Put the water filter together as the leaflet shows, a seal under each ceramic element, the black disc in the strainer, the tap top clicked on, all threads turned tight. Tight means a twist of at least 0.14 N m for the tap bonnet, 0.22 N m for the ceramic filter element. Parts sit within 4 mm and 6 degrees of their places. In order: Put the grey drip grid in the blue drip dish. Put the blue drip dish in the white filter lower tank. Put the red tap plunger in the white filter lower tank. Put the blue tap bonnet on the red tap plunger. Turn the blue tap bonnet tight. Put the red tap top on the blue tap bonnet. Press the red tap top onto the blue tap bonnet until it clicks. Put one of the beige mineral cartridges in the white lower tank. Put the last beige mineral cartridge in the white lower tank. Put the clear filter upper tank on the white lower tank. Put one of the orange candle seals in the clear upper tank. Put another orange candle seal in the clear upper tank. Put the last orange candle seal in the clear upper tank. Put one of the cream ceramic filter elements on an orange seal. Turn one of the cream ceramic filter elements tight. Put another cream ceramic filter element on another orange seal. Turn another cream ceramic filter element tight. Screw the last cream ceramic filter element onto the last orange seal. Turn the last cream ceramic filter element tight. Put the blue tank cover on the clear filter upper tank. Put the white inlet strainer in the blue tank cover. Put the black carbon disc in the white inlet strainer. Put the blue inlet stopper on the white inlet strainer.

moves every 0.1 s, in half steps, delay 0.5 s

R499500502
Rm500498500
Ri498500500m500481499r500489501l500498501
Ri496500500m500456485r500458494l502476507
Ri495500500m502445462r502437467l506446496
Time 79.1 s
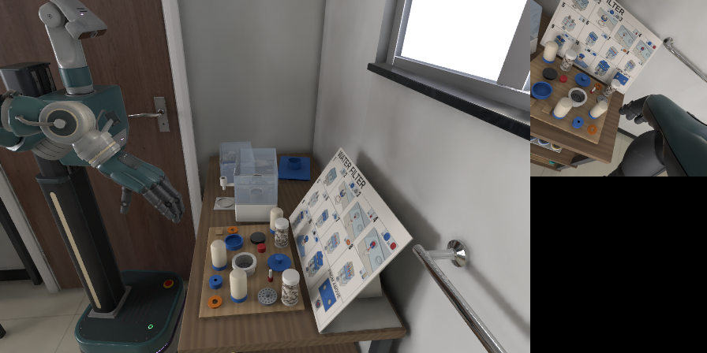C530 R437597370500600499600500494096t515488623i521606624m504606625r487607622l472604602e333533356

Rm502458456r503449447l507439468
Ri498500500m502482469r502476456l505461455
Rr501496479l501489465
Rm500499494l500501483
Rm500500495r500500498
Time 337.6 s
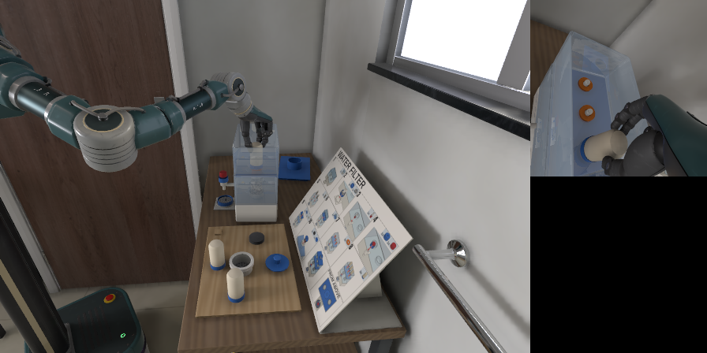C530 R489596454508599492562501578036t515522625i524573625m506573625r490540566l478539560e421558374

R500496500498612499500r500500497l500500498
R498498499498594499500i499495499r500500497l500500498
R496496499498570499500t501510498i500496499m500496498l500500498e509492569
R496496499498522499500t501504500i500499500m500498500r500500501l501500500
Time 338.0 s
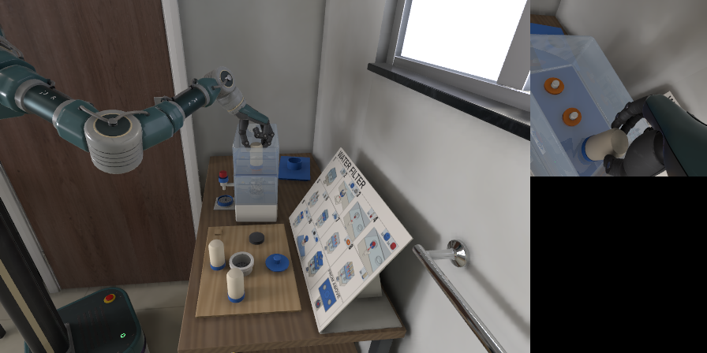C530 R489597455501599490599500512034t515524624i524572625m506573625r490540562l479540556e423564385

R496496499498472499500t500499500i500501500m500501500l500500501
R496498499500428500500t500499500m500501500
R496498499500402500500t499498500i500502500m500502500l500500501
R494498500500388500500t499498500i500502500m500503500
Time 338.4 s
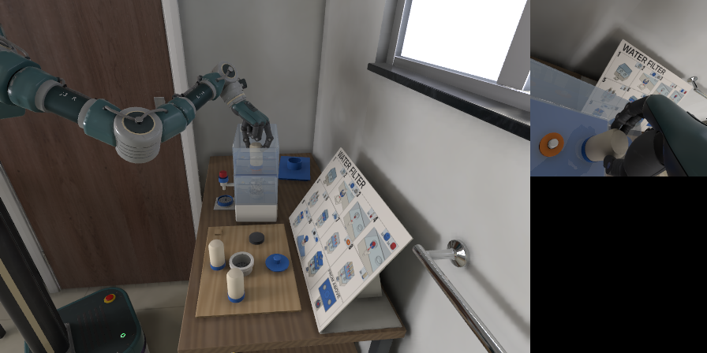C530 R489596455495599491587500452034t514524624i524572625m506573625r491540559l479540554e425565404

R494498500500384500500i500502500m500502500
R496498501500388500500i500501500m500501500e486472421
R496498501502394501500t500502500i500498500m500498500r499500506l500499505
R496498501502412501500t500504500i500495500m500495500
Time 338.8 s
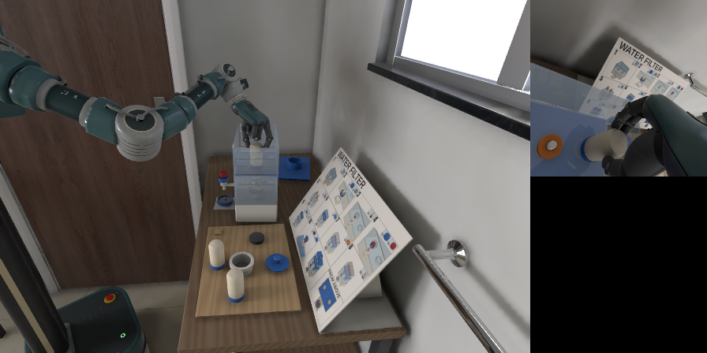C530 R489596455498599489597500477037t516522624i524574625m506574625r491540560l479540554e424565392

R498496501504434499500m500495500l500500504
R498496501502476499500t500501500i500499500m500499500
R498496501502520499500t500505499i500499500m500499499r500501500l500501499
R498498501500562500500t500511497i499497499m500497498r500500497l501500497
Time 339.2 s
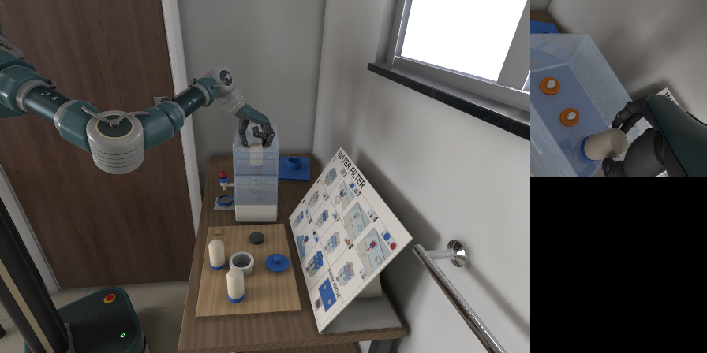C530 R489597454506599490578502562040t515520624i524575625m506576625r490540561l479539556e421560376

R497498503500592500500t501514497i499495499m500495498l501500497e504526537
R499498504500608500500t502512498i499494499m500494499r500500497l501501497
R499498502501614498500t502512498i499493499m500493499r500500497l501501497
R500496500499616498500
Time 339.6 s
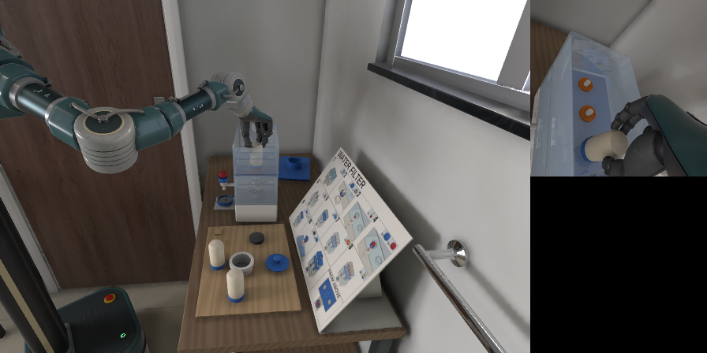C530 R489597454508599492564501577036t515522625i524573625m506573626r490540566l478539560e421559374

R500498500498614499500r500500497l500500498
R498498499498598499500r500501497l500500498
R496496499498574499500t502511498i499495499m500496499r500500498
R496496499498526499500t501505499i500498499m500498499r500500501l501500500
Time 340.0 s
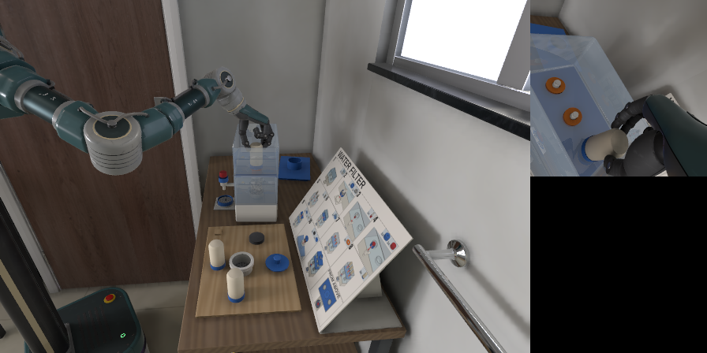C530 R489597455501599490599500515034t514524624i524572625m507573625r490540562l479540556e423564385

R496498499498476499500t500499500i500501500m500501500l500500501e502494478
R496498499500432500500i500501500m500501500
R496498499500404500500t499498500i500502500m500502500l500500501
R494498500500390500500t499498500i500502500m500503500
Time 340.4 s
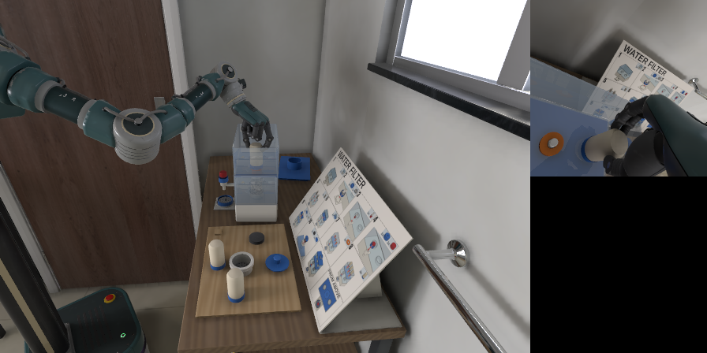C530 R489596455495599491585499448034t515523624i524572625m507572625r490540559l479540553e424567404

R493498502500386500500t499497500i500503500
R495498503500388500500i500501500m500501500e488468419
R496498501502392501500t500502500i500499500m500499500r500500506l501499505
R496496499502408501500t500505500i500495500m500495500
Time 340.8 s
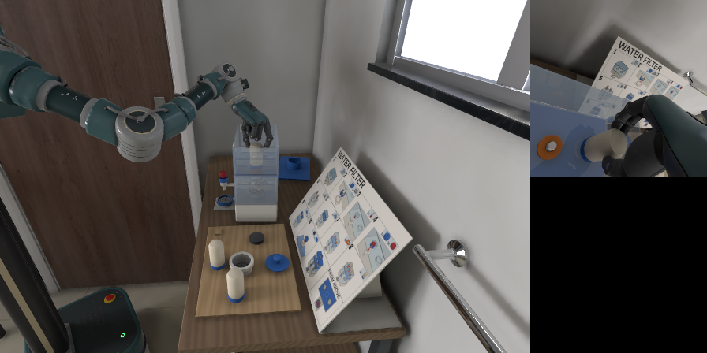C530 R489596454499599489599500485038t515521625i524574625m507574625r490540560l478540554e424566393

R498496499502430499500m500495500l500499504
R498496501502460499500i500495500m500499500l500500501
R498498501502484501500t500504499i500499500m500499499
R496498501502496501500t501510498i500498500m500497499r500500498l500501498
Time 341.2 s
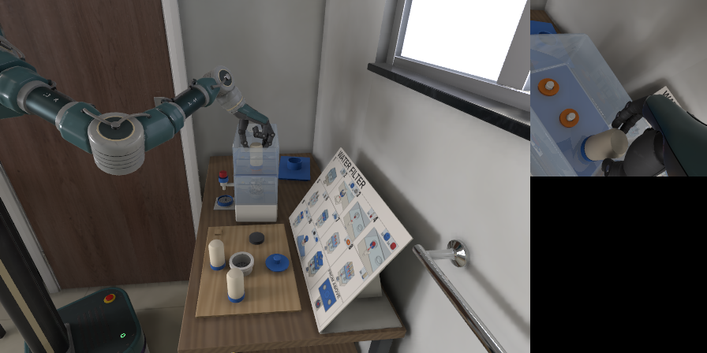C530 R489597454506599489585501553042t514519625i524576625m507576625r490540561l478540555e421560376

Rt501515497i499496499m500494498r500500497l501500497
Rt501514497i499495499l501500497
R498498501t500514497i499493498m500493498r500500497l501501497
R498498501500514500500r500500497l501500498
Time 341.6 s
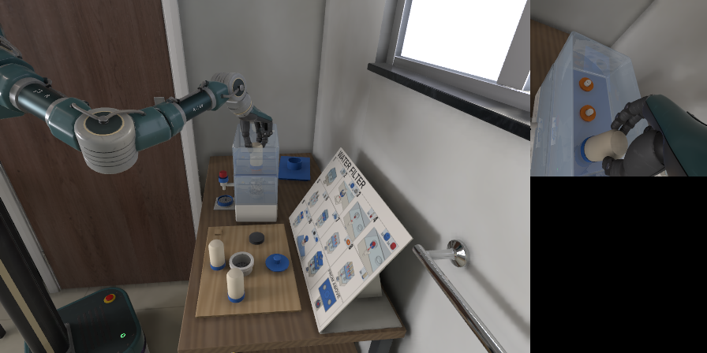C530 R489597454509599493555501583036t515522625i524572626m506573626r490540566l479539560e421559374

R498498501500532500500r500500497l500500498
R498498501498562499500r500500497l500500498e499518516
R499498502498590499500
R499498502500608500500i499494499r500501497l500501498
